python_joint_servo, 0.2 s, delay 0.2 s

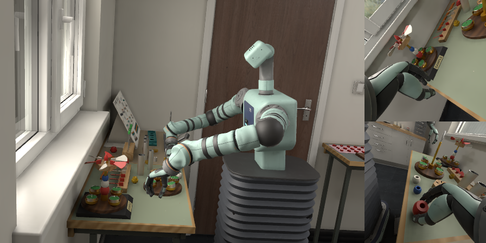R joints 32 56 -40 101 115 -70 -6, 397 -173 20, -37 20 -91, 48 88 0, 32, tips 13 13 105, 20 57 106, 6 58 106. L joints 61 92 -74 104 97 -33 13, 499 376 114, 0 0 -100, -91 42 0, 19, tips 13 -24 105, 20 -55 105, 5 -55 105. Torso joints 240. Base. Camera 532 1634 689, -8 -97 -23, -99 6 9
right.servo_j([0.560, 0.970, -0.699, 1.759, 2.009, -1.219, -0.101])
right.gripper.move(0.032)
right.move_thumb(0.013, 0.013, 0.105)
right.move_index(0.020, 0.057, 0.106)
right.move_middle(0.006, 0.058, 0.106)
left.servo_j([1.066, 1.602, -1.296, 1.823, 1.691, -0.572, 0.219])
left.gripper.move(0.019)
left.move_thumb(0.013, -0.024, 0.105)
left.move_index(0.020, -0.055, 0.105)
left.move_middle(0.005, -0.055, 0.105)
torso.move(0.240)
base.move(0.000, 0.000, 0.000)

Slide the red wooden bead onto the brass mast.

right.servo_j([0.568, 0.983, -0.697, 1.777, 2.016, -1.223, -0.082])
right.gripper.move(0.015)
right.move_thumb(0.014, 0.029, 0.102)
right.move_index(0.019, 0.052, 0.104)
right.move_middle(0.005, 0.051, 0.103)
left.move_index(0.020, -0.055, 0.106)
